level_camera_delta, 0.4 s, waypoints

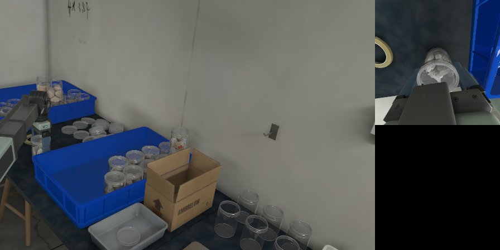R -553 767 1302, 0 100 0, 73 0 -68, 83. Camera 852, 6 41 91, 99 -14 0

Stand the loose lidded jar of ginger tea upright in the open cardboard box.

R500460500500500500494
